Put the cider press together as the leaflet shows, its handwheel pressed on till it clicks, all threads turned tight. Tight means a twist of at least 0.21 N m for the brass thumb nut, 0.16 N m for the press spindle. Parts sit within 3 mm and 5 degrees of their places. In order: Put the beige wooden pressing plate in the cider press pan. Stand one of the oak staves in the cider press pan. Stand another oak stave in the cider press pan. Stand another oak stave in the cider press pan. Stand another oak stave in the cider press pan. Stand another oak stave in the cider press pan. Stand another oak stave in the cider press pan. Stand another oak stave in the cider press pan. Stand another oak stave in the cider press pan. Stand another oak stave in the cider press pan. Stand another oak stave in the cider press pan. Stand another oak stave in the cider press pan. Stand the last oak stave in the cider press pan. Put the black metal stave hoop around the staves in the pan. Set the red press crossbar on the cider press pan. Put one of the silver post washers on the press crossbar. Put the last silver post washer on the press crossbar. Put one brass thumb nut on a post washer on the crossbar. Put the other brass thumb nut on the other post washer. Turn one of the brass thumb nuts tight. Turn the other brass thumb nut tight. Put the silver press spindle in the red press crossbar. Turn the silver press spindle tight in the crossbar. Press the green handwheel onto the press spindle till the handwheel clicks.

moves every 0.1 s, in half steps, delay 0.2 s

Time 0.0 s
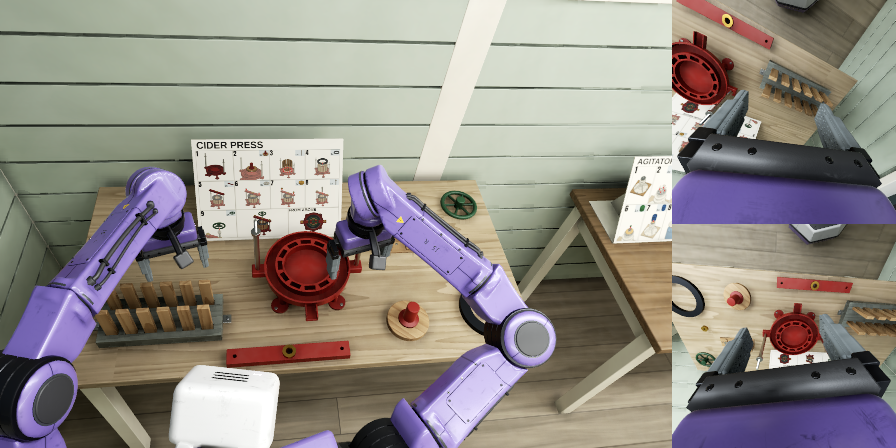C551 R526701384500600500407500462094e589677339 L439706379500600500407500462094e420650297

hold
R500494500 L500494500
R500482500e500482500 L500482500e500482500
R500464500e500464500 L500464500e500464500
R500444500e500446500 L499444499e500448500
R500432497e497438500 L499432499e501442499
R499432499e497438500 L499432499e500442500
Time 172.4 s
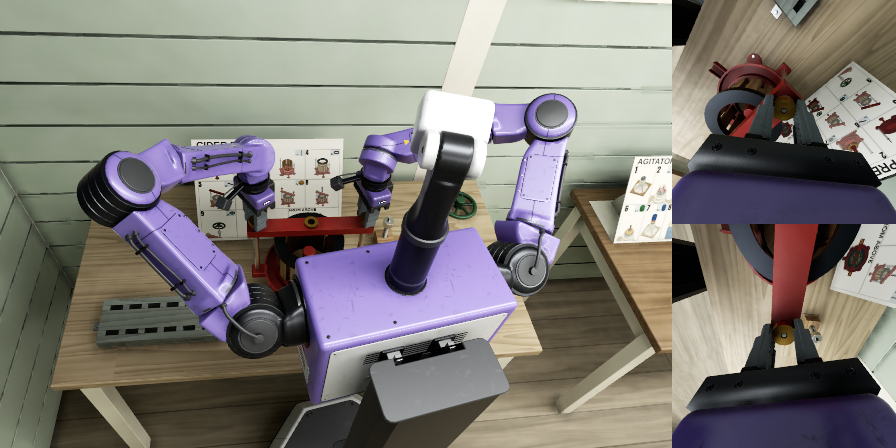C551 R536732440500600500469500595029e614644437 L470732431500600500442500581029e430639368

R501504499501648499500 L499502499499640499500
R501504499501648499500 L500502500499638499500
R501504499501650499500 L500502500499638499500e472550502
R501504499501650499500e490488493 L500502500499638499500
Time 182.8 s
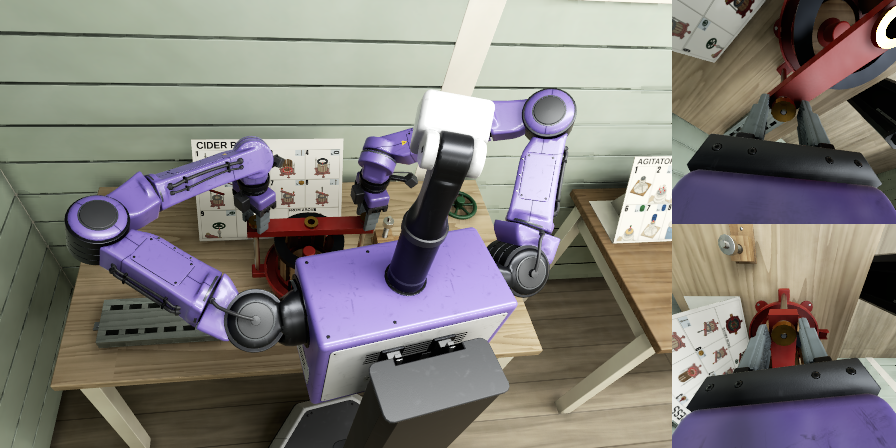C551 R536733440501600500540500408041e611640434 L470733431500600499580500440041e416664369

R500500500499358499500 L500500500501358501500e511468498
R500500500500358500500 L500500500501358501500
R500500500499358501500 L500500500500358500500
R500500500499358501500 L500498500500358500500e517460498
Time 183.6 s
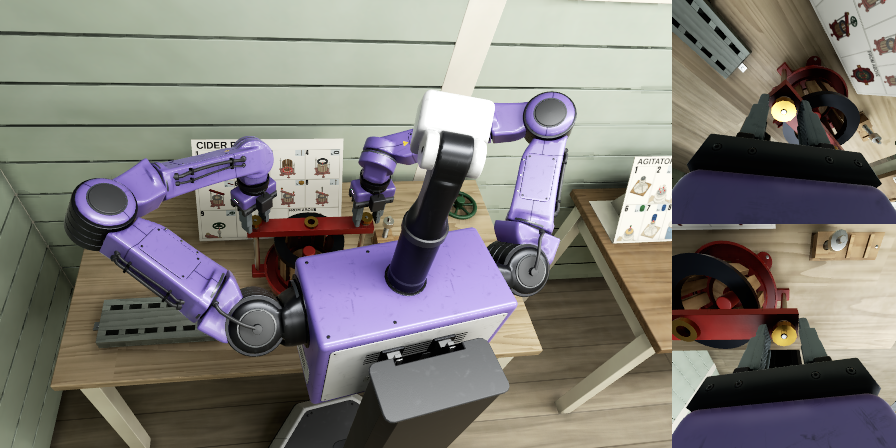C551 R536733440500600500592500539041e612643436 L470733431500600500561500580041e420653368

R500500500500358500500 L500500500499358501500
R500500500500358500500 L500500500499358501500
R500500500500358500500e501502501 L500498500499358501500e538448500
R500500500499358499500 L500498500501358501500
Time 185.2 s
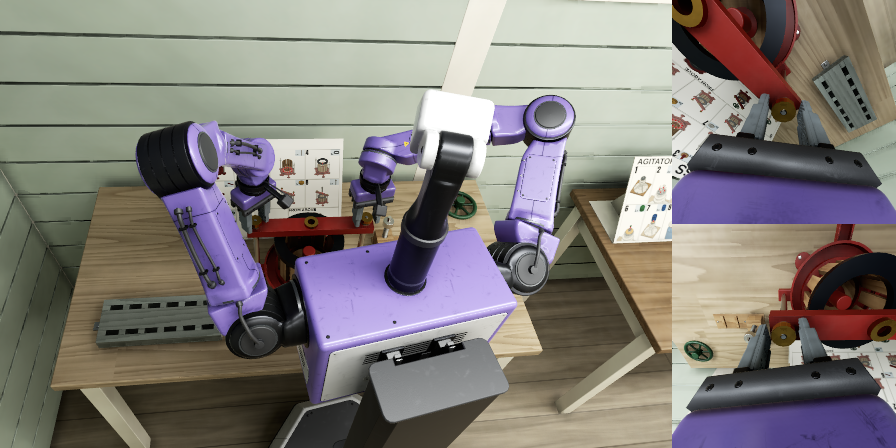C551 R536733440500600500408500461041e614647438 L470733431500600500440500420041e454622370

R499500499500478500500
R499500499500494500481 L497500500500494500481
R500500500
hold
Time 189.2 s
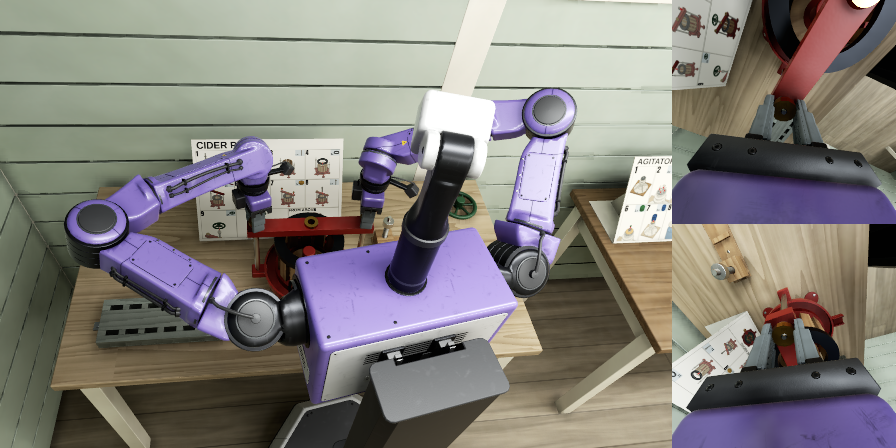C551 R537733440500600500496500400029e610639433 L469733431499600500546500411029e415667368

hold
R499500499500500500512 L500502500500498500512
hold
hold
hold
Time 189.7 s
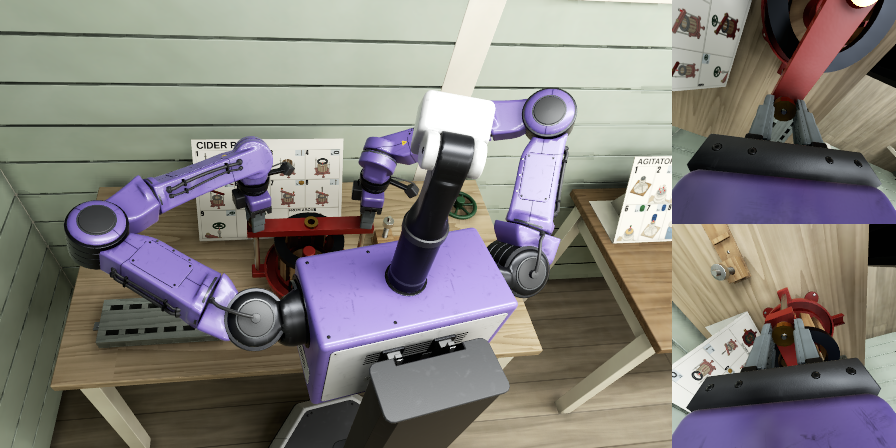C551 R537733440500600500496500400037e610639433 L469733431499600500545500411031e415667368

R501500501500476500500 L501498499500476500500
R501500501500434500500 L501498499500434500500
R500500500500394500500 L501500499500394500500e506480500
R500500500500370500500 L500500500500370500500
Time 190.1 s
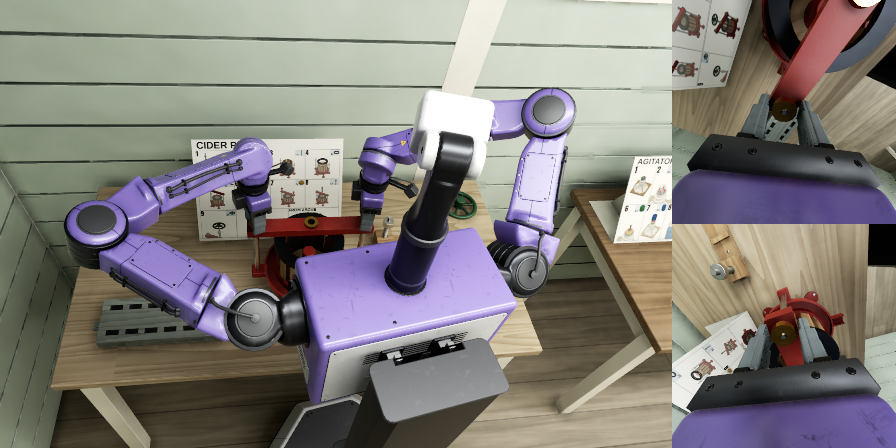C551 R536733439500600500498500400041e610639433 L469733431499600500548500412041e415667369

R500500500500362500500 L500500500500362500500
R500500500500358500500 L500500500500360500500
R500500500500358500500 L500500500500358500500e511470500
R501500499500358500500 L500500500500358500500
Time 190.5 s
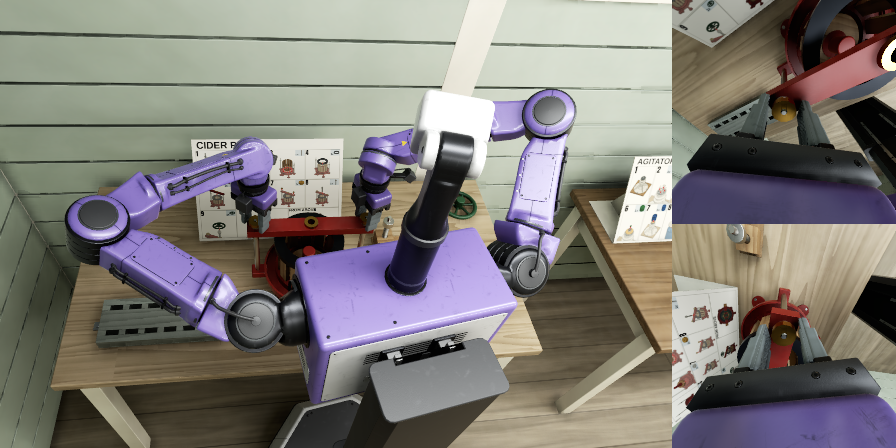C551 R536733440500600500556500417041e611641434 L469733431500600500590500457041e416663368

R500500500500358500500 L500498500500358500500
R500500500499358499500 L500500500500358500500
R500500500499356499500 L500498500500358503500e517464501
R500500500500356500500 L500500500500358503500
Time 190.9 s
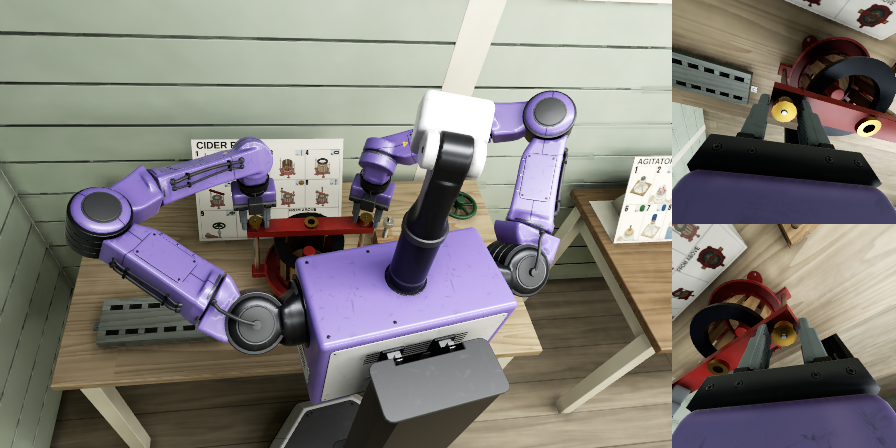C551 R536733440500600500598500481041e612642436 L469733431500600499595500533041e418658368

R500500500500356500500 L500500500499358501500
R501500499500358500500e503502500 L500500500500358500500
R501500499500358500500 L500498500500356500500
R500500500499358501500 L501498499501358501500e533450500
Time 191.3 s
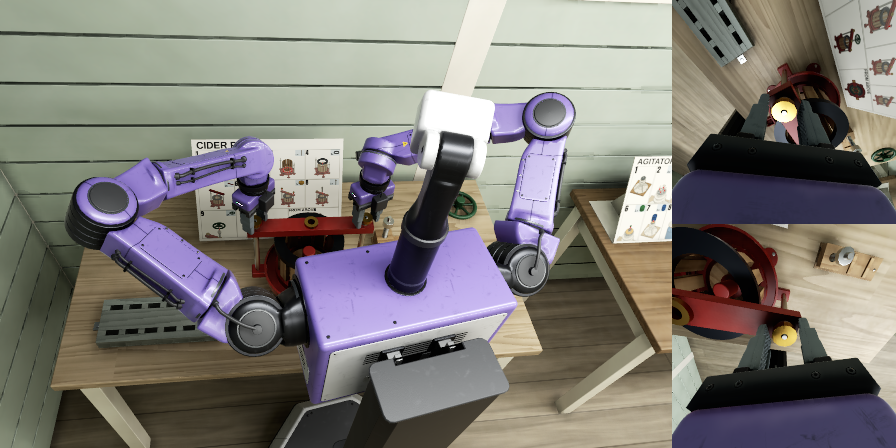C551 R536733440500600500582499557041e613644437 L469733431500600499544501590041e421652368

R500500500499358501500 L500498500501358501500
R500500500499358499500 L500500500500358500500
R500498500500358500500 L500500500500358500500e544448500
R500498500500358500500 L500500500500358500500
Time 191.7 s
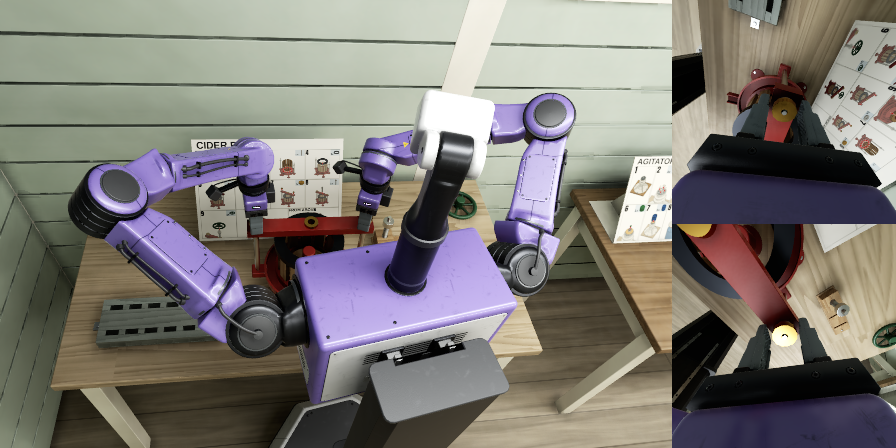C551 R536733439500600500518500598041e613644437 L470733431500600500467500595041e426644368

R500498500499358501500 L500498500500358500500e554448502
R500500500499358499500 L500498500500358500500
R500500500499358499500 L500498500500358500500e565448503
R500502500500356500500 L500500500500358500500
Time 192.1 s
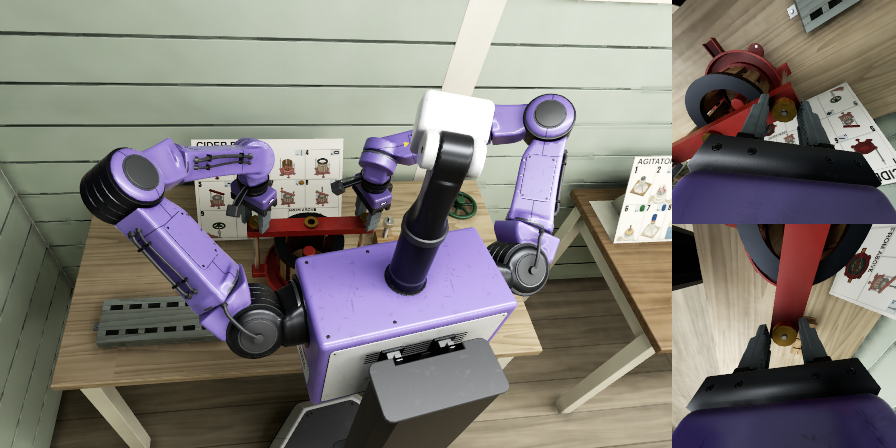C551 R536733440500600500444500583041e614645437 L470733431500600500410500544041e433635369

R500500500500356500500 L499500501500358500500e575454505
R501500499500358500500 L500500500500358500500
R501500499500358500500 L500498500500358503500e580462508
R500500500499358499500 L500498500500358503500
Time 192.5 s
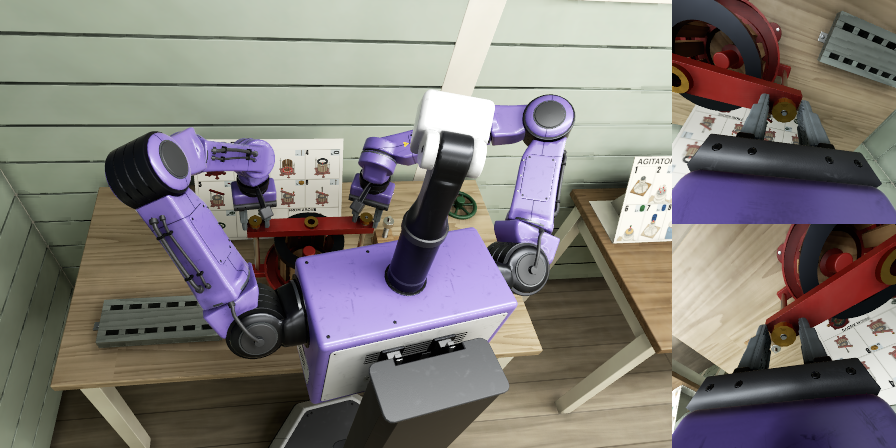C551 R536733440500600500402500518041e614646438 L470733431500600500405500467041e445627369

R500500500499380499500 L499498501501380501500
R500500500500422500500 L499500501500422500500
hold
hold
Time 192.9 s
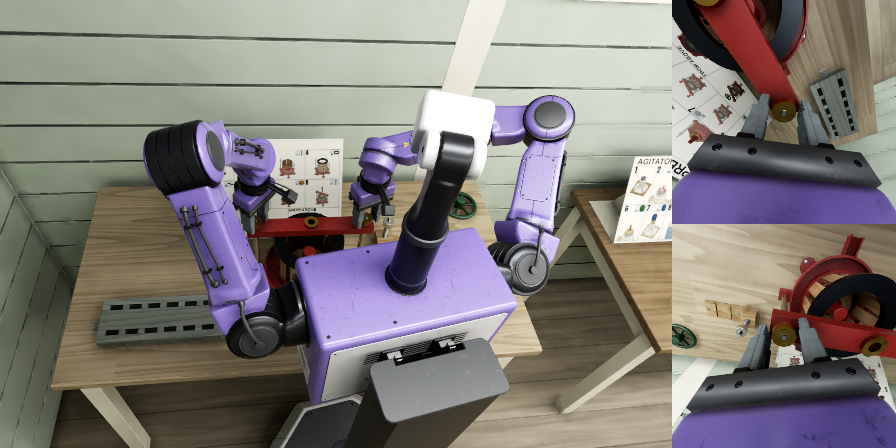C551 R537733440501600500416501445041e614647438 L470733431499600500455499411041e458621371

R497498500500498500481 L499500499500498500481
hold
R500500500
hold
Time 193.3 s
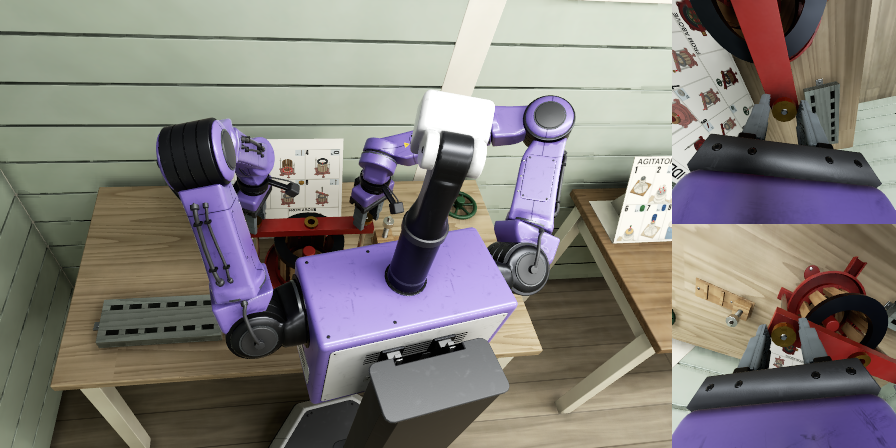C551 R536733439500600500427500432036e614647438 L469733431500600499470499405029e460621371

R499500499500524500500 L500500500500524500500
R499500499500564500500 L500500500500566500504
R499500499500606500504e497494497 L501500499501606499500e434524493
R499500499500630500500 L501500499501630499500
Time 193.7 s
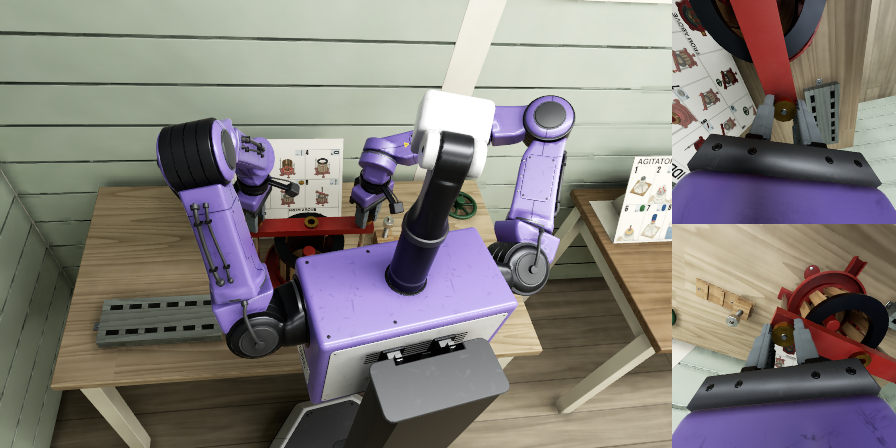C551 R537733440500600500425500434029e614647438 L469733431500600499468499405029e460621371

R500500500500640500500 L501500499500640497500e411540492
R500500500500640500500 L501500499499642499500
R500500500500642500500 L501500499499642499500e414552495
R500500500501642501500 L501500499499642499500
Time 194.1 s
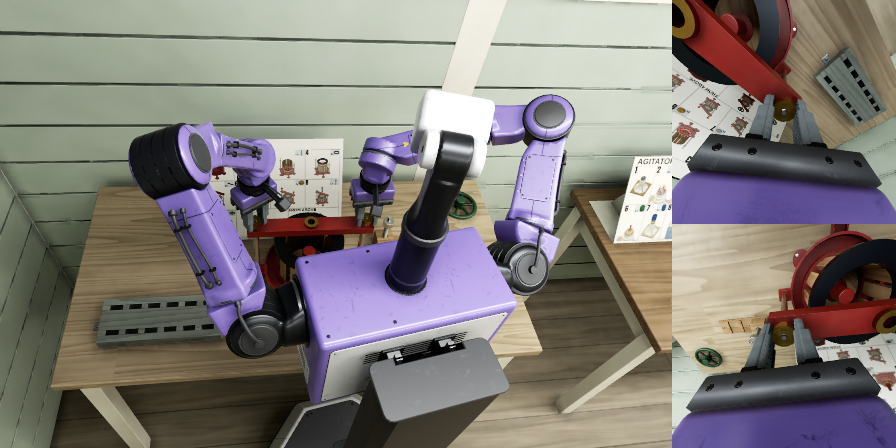C551 R536733440501600500401501490029e614646438 L469733431499600500419499442029e450624370

R500500500501642501500 L501500499499642499500
R500500500503642500500 L501500499499644499500e431560496
R500500500501644499500 L501500499499644499500
R500500500501644499500e495490494 L501500499499642499500
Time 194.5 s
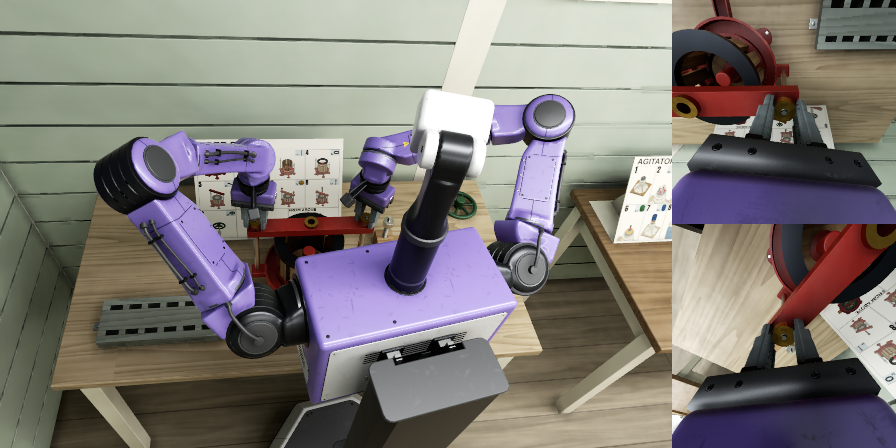C551 R536733440500600499422501563029e614646438 L470733431499600500401499516029e437632369

R500500500501644499500 L501500499499642499500
R501500499503642500500 L501502499499642499500
R501500499503642500500 L500502500499642499500e458554498
R501500499503642500500 L500502500499642499500
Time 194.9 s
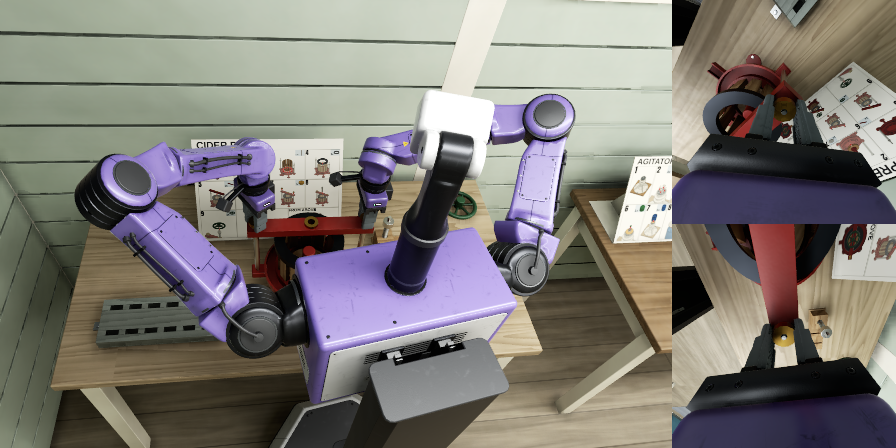C551 R536733440500600500490500599029e613645437 L470733431499600500442500581029e428641368

R501500499501642499500 L500502500499642499500
R501500499501642499500 L500502500499642499500e469554501
R501500499500642500500 L500502500499642499500
R500500497501644499500 L500502500499642499500
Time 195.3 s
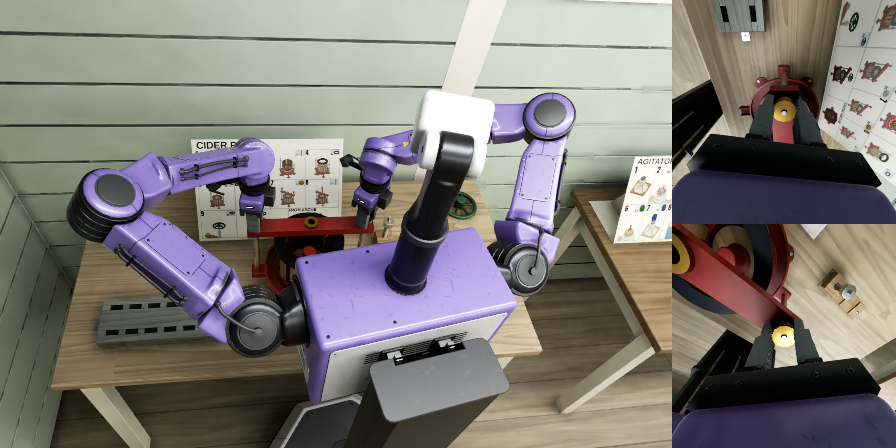C551 R536733440500600500563500578029e613644437 L470733431499600500516500599029e423649368

R500500497501644499500 L500502500499642499500
R500500497501644499500e490486493 L500502500499642499500
R500500497500642500500 L500502500499642499500
R500500497500642500500 L500502500499642499500e486540502
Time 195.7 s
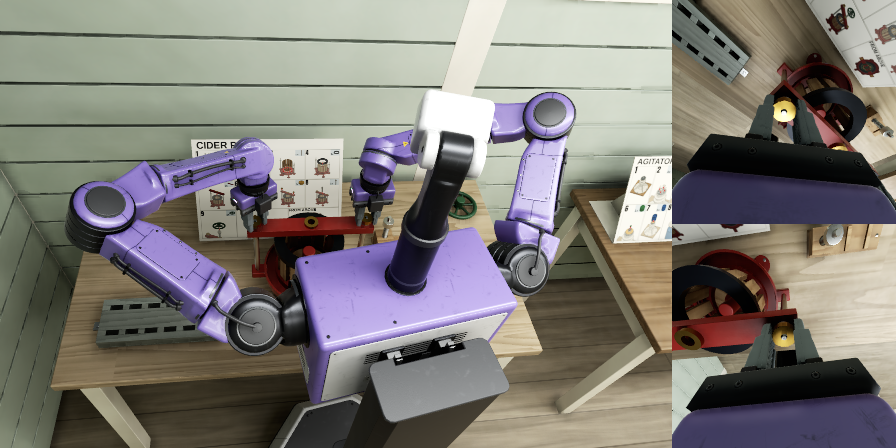C551 R536733440500600500599500510029e612643436 L470733431500600500581501558029e419656368

R500500497500642500500 L500502500499644499500
R500500497500642500500 L500502500500644500500
R499500499500642500500 L500502500500642500500
R499500499500642500500e489484491 L500502500499642499500e490534501
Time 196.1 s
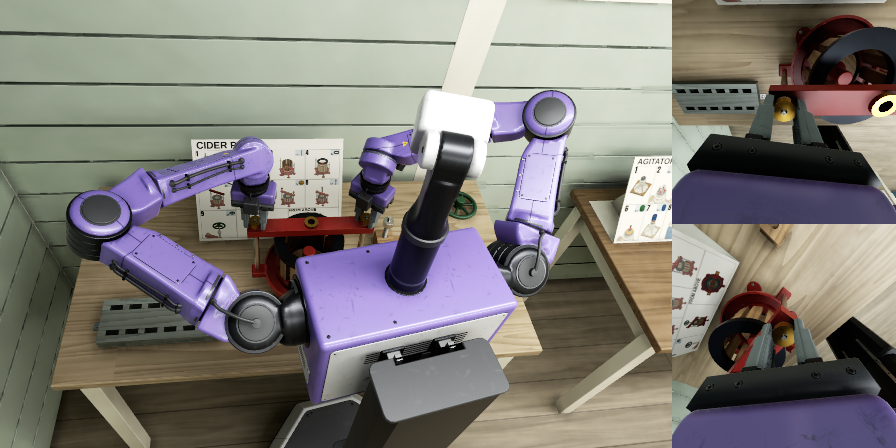C551 R537733440500600500578500437029e612642435 L469733431499600499599500484029e416662369

R499500499500620500500 L500502500499618499500
R499500499500578500500 L500502500499578499500
hold
hold
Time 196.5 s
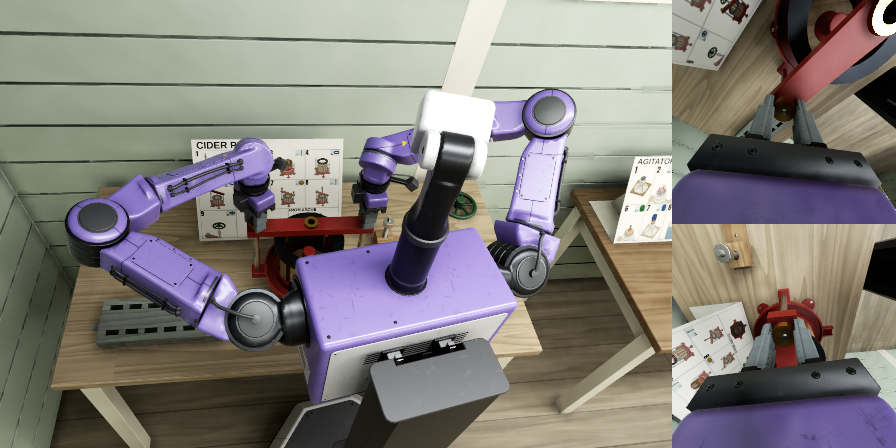C551 R537734440500600500512500401029e610640434 L469733431499600500560500420029e415667369

hold
hold
R499500499500500500512 L500502500500500500512
hold
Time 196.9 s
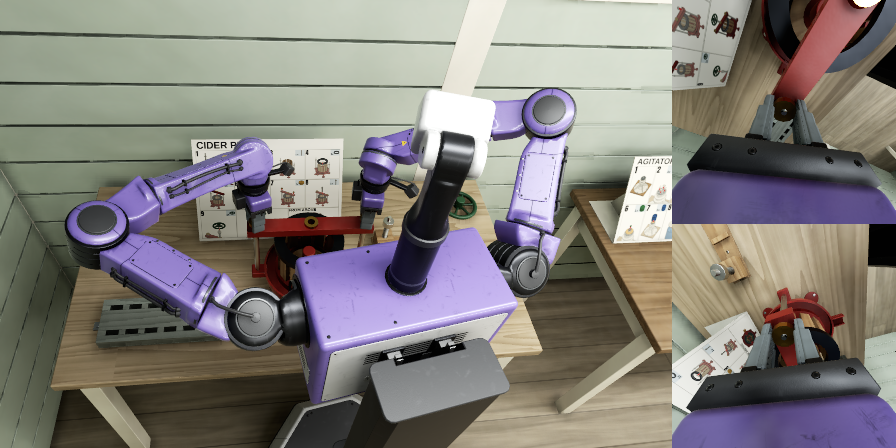C551 R537734440500600500496500400029e610639434 L469733431499600500546500411029e415668369

hold
hold
R500500500500492500500 L501498499499492499500
R501500501500456500500 L501498499500456500500
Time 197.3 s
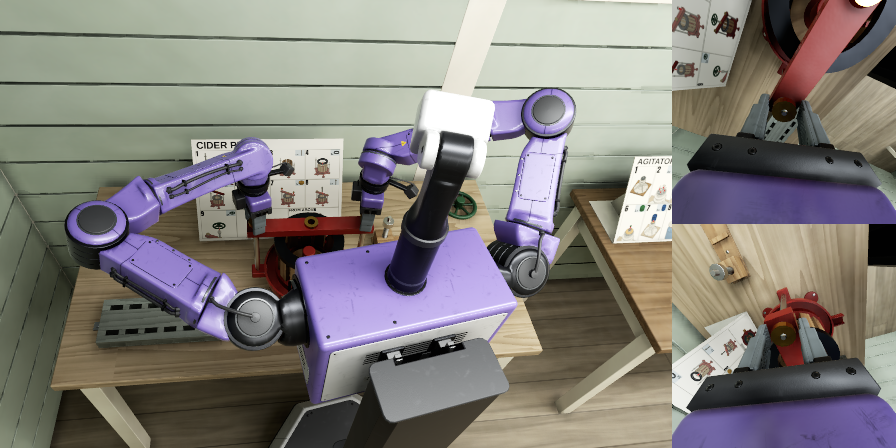C551 R536734439500600500496500400041e610639434 L469734431499600500546500411041e415668369

R500500500500414500500 L500498500500414500500
R500500500500380500500 L500500500500380500500e507476499
R500500500500364500500 L500500500500364500500
R500500500500360500500 L500500500500360500500
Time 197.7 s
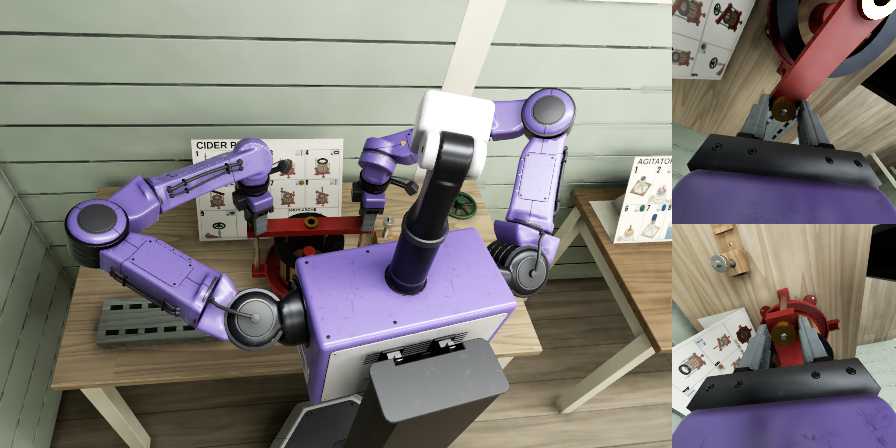C551 R536734440500600500514500401041e610640434 L469733431499600500561500421041e415666369

R500498500500358500500 L500498500501358501500e510470499
R500498500500358500500 L500500500501358501500
R500500500500358500500 L500500500501358501500
R501500499500358500500 L501500499500358500500
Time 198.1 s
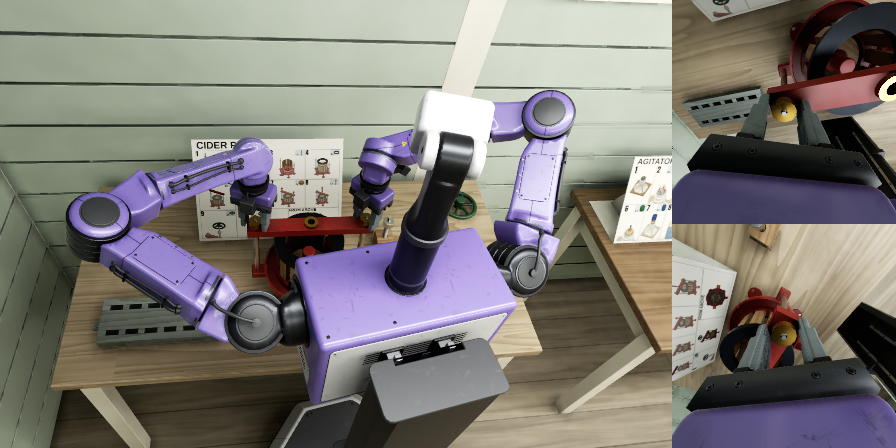C551 R536734440500600500578500437041e611642435 L469733431500600499599500484041e417662369

R501500499500358500500 L500498500500358500500e516464499
R500500500500356500500 L500498500500358500500
R500500500500356500500 L500498500500358500500
R500500500500356500500 L500500500500358500500e523458501
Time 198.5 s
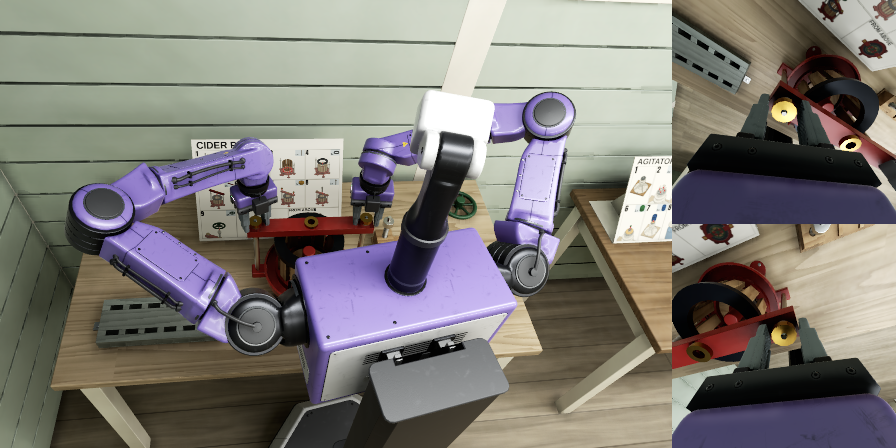C551 R536733439500600500599500511041e612643436 L470734431500600500581500559041e419656368

R500500500500358500500 L500500500500358500500
R500500500500358500500 L500500500499358501500e528456501
R500500500499358499500 L500500500499358501500
R500500500499358499500 L500500500499358501500e537452502
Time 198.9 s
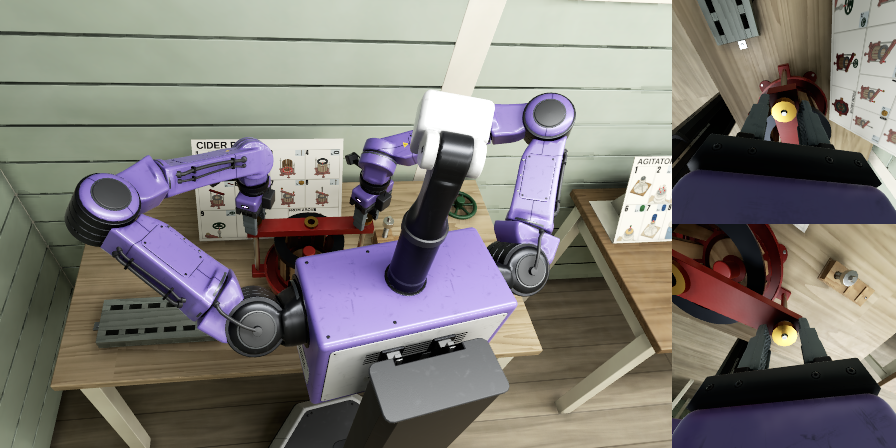C551 R536733439500600500562500578041e613644437 L470733431500600500516500599041e422650368

R500500500499358499500 L500500500500358500500
R500500500499358501500e501500501 L500500500501358501500e544448500
R500500500499358501500 L500498500501358501500
R501500499499358501500 L500498500500358500500
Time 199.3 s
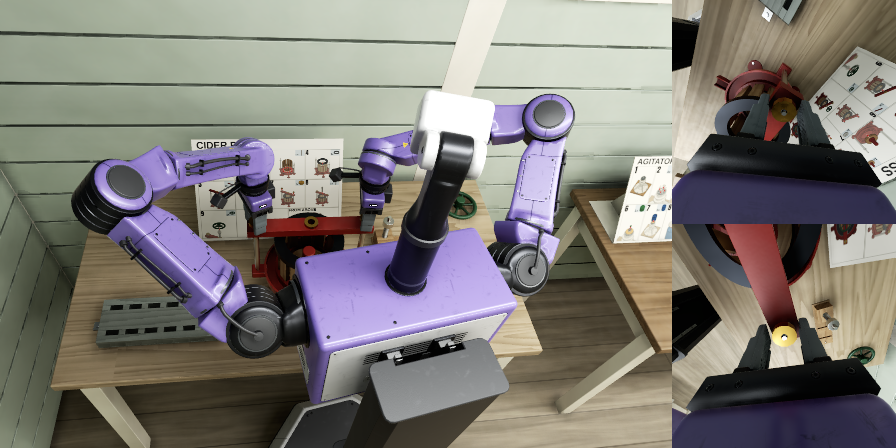C551 R536734440501600500489500599041e613646437 L470734431500600499441501581041e428642369

R501500499500358500500 L500498500500358500500e562446503
R500500500500356500500 L500500500500358500500
R500500500500356500500 L500500500500358500500e569452504
R500500500499358499500 L500500500500358500500
